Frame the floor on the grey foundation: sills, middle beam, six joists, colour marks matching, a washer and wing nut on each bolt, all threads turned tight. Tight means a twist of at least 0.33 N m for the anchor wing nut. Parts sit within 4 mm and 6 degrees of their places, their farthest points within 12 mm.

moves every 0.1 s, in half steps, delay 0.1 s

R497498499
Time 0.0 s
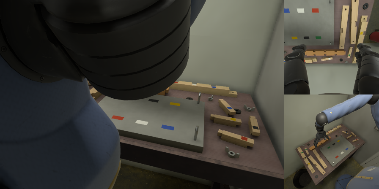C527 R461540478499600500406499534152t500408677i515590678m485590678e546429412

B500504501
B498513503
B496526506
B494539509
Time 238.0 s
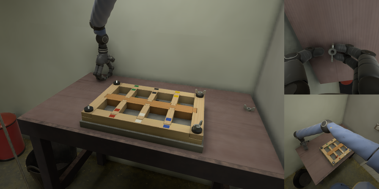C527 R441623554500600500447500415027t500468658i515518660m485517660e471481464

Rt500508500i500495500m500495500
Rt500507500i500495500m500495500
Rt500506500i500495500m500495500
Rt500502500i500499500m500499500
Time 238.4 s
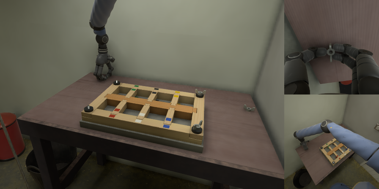C527 R441623554500600500447500415014t500476659i515512660m485512660e472481464

Rt500504498i500497498m500497498
Rt500507496i500495496m500495496
R500490497t500509495i500493495m500493495
R500478497i500493496m500494496
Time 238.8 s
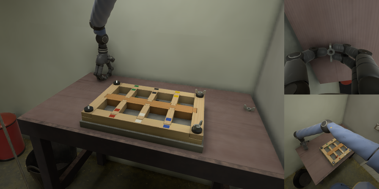C527 R441623554500600500447500415012t500477659i515512660m485511660e472481464

R499456496t500509497i500491496m500492497
R501436492
R505416481
R512408464e553434493
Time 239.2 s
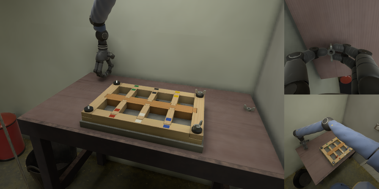C527 R441616554500600501447501415011t500478658i515512661m485511661e476475463

R521412447
R530426429
R536446414
R538464407
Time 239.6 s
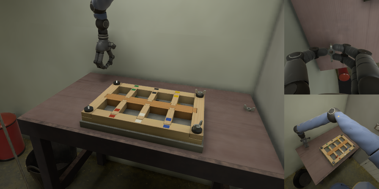C527 R445599544500600501447501415011t500478658i515512661m485511661e493460459

R539482403
R538492401e575484456
R536498406497498500500
R533500411
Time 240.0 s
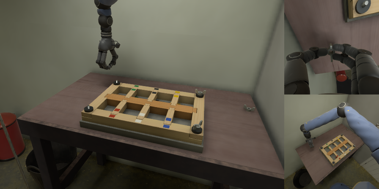C527 R453594524500600502447501415011t500478658i515512661m485511661e512455449

R531502421
R529502428
R525506438
R519508448
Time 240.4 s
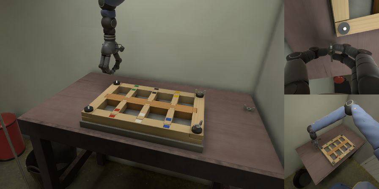C527 R460595508500600501448501415011t500478658i515512661m485511661e525453439

R512510464
R506508479i500491495m500491495
R500504490
hold
